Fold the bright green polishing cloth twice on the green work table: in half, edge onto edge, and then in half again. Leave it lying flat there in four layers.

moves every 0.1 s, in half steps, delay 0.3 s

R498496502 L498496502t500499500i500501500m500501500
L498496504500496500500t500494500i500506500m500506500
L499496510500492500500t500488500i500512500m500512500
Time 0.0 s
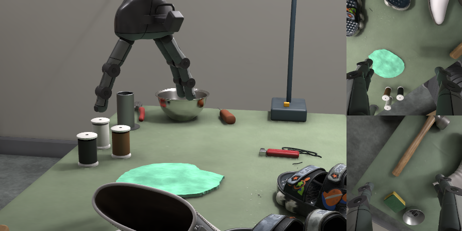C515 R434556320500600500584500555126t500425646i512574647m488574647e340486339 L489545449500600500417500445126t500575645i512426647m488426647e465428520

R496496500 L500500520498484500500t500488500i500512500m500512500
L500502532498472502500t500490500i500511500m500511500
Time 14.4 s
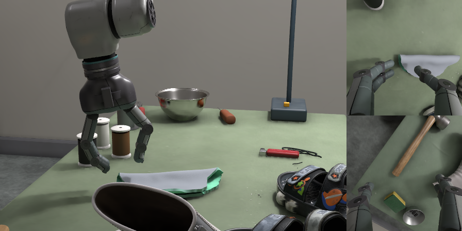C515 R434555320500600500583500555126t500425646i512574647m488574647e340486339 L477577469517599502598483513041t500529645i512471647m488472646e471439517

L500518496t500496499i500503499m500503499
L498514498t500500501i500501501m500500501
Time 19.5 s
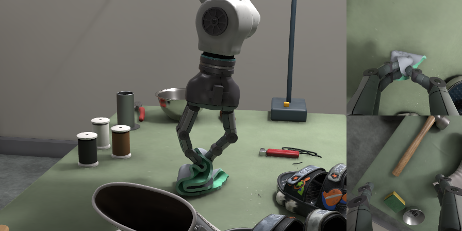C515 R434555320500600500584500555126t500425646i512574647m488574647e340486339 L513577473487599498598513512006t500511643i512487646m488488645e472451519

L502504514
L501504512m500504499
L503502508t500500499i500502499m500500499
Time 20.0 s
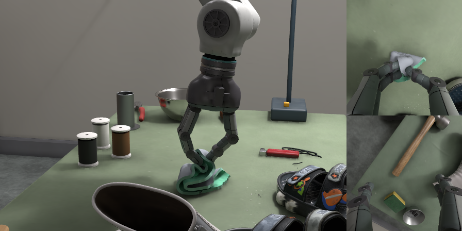C515 R434555320500600500584500555126t500425646i512574647m488574647e340486339 L513578475487599498598513512006t500511643i512487646m488488645e472452519

L506496501t500514502i500488501m500487502
L506498501i500489500m500489501
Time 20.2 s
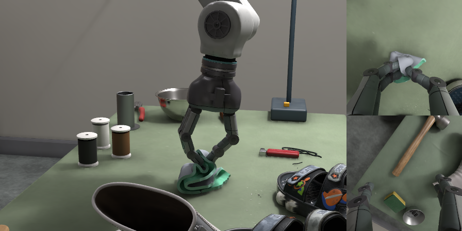C515 R434555320500600500584500555126t500425646i512574647m488574647e340486339 L514579476487599498598513512006t500511643i512487646m488488645e472452519

L506496503t500502500i500495500m500494501
L512492503500500498500t500499500i500501500
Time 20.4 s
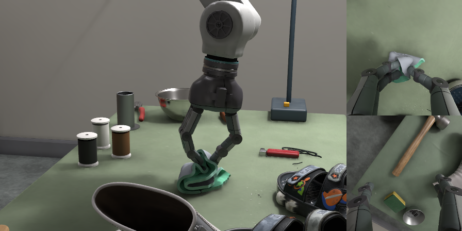C515 R434555320500600500583500555126t500425646i512574647m488574647e340486339 L515579476487599498598513512018t500518644i512483646m488483646e472452519

L522484502501500494500
L534474504501500488500m500500501
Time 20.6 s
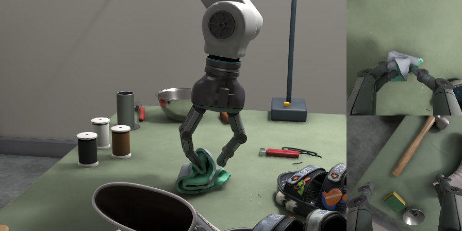C515 R434555320500600500583500555126t500425646i512574647m488574647e340486339 L515579476487599498598513512032t500525645i512475647m488476646e472453519

L540464505502500482500i500502500m500502500
L528452505502500480500m500503499
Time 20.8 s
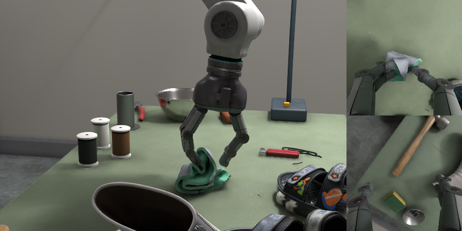C515 R434555320500600500583500555126t500425646i512574647m488574647e340486339 L517579476487599498598513512035t500525645i512474646m488474647e472453519

L510444503502500482500m500503499
L488442497501500488500
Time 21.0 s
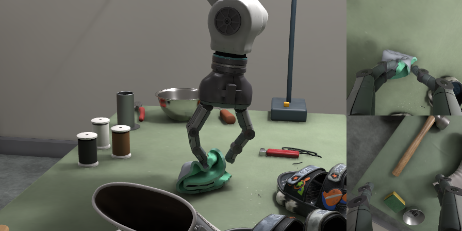C515 R434555320500600500583500555126t500425646i512574647m488574647e340486339 L520577476490600499599510512033t500524645i512476647m488473647e472452519

L473450491
L463466486500500500500
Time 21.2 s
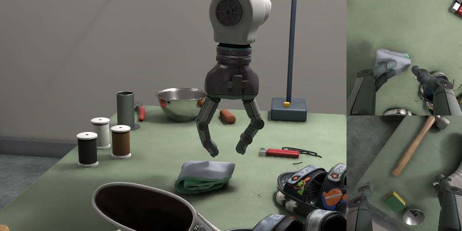C515 R434555320499600500583500555126t500425646i512574647m488574647e340486339 L524572477498600500599502512032t500524645i512477647m488475647e471448519

L460482483500500504500
L469492486499500506500
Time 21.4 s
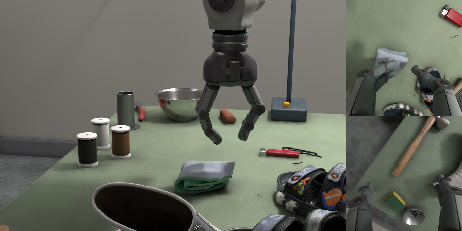C515 R434555320500600500583500555126t500425646i512574647m488574647e340486339 L524567477502600500599498512031t500524645i512477647m488476646e470442520

L479494490
L488496497
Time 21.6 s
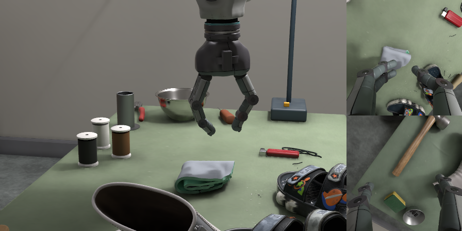C515 R434555320500600500584500555126t500425646i512574647m488574647e340486339 L520563475503600500599497512031t500524645i512477647m488476646e468437519

hold
hold
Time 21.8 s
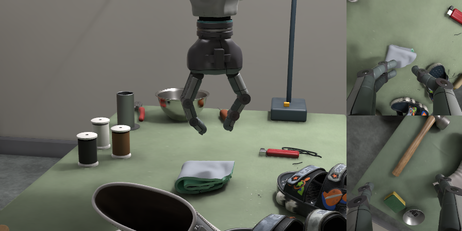C515 R434555320500600500583500555126t500425646i512574647m488574647e340486339 L517562473501600500599499512031t500524645i512477647m488476646e468436519

L498496500
L498494500t500503500i500497500m500497500
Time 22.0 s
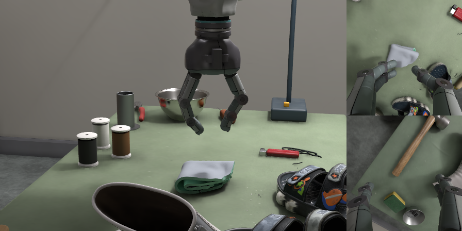C515 R434556320500600500583500555126t500425646i512574647m488574647e340486339 L516562473500600500599500512031t500524645i512477647m488476646e468436519

L496488504t500509500i500491500m500491500
L493478509t500514500i500486500m500486500
L490462517t500517500i500483500m500483500
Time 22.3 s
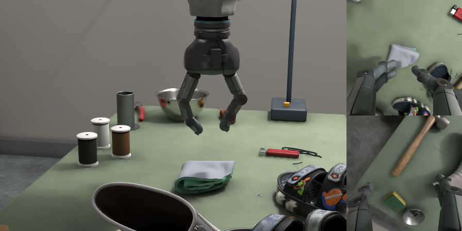C515 R434555320500600500583500555126t500425646i512574647m488574647e340486339 L516562473500600500599500512031t500524645i512477647m488476646e468436519

L485448522t500517500i500482500m500483500e477464511
L480442530e470458515
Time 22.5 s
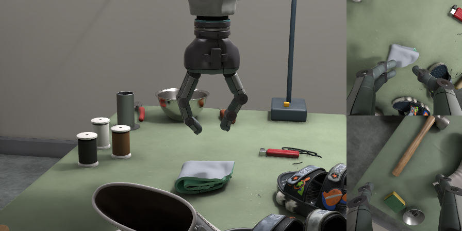C515 R434555320500600500583500555126t500425646i512574647m488574647e340486339 L515562473500600500599500512036t500527645i512474647m488474646e468435519

L478442536t500507500m500493500e466456516
L477442540
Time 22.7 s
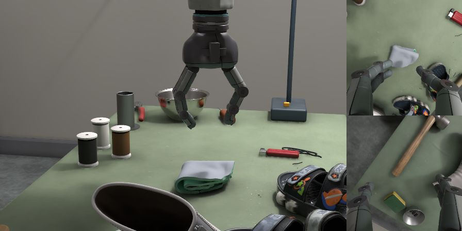C515 R434555320500600500583500555126t500425646i512574647m488574647e340486339 L515559474500600500599500512055t500537645i512465647m488464647e466432520

L475448541
L475456539
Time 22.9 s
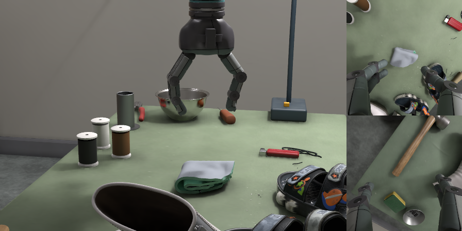C515 R434556320500600500584500555126t500425646i512574647m488574647e340486339 L513553477500600500599500512074t500546645i512455647m488455647e463427521

L476464537
L483474526
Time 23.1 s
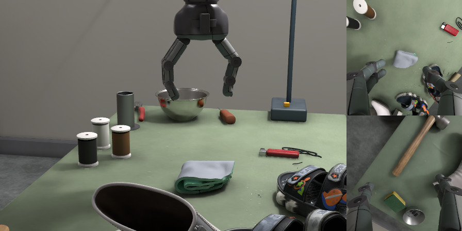C515 R434555320500600500584500555126t500425646i512574647m488574647e340486339 L511547481501600500599500512079t500548645i512452647m488453647e458421523

L488484517
L493492507
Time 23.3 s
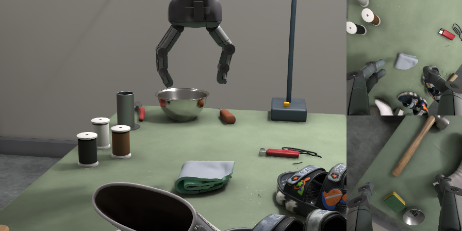C515 R434555320500600500584500555126t500425646i512574647m488574647e340486339 L509543485500600500599500512079t500549645i512452647m488453647e454417525

hold
hold
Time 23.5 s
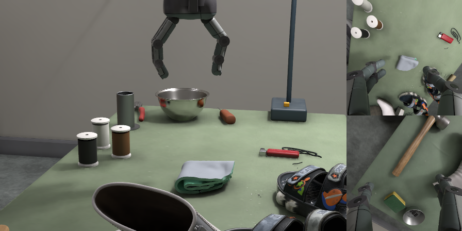C515 R434555320500600500584500555126t500425646i512574647m488574647e340486339 L507540488500600500599500512079t500549645i512452647m488453647e451415526

L498496502
hold
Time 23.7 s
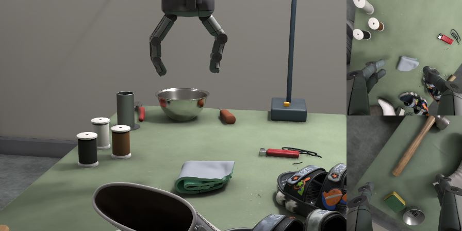C515 R434555320500600500584500555126t500425646i512574647m488574647e340486339 L506540489500600500599500512079t500549645i512452647m488453647e450414526

hold
hold
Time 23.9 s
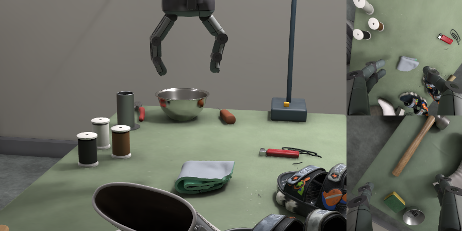C515 R434556320500600500583500555126t500425646i512574647m488574647e340486339 L506540489500600500599500512079t500549645i512452647m488453647e450414526

hold
hold
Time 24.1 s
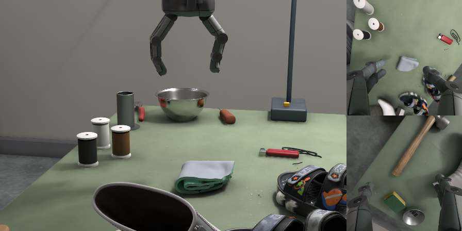C515 R434555320500600500583500555126t500425646i512574647m488574647e340486339 L506540489500600500599500512079t500549645i512452647m488453647e450414527

hold
hold
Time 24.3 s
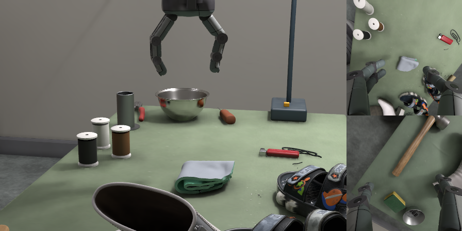C515 R434555320500600500583500555126t500425646i512574647m488574647e340486339 L506540489500600500599500512079t500549645i512452647m488453647e450414527

hold
hold
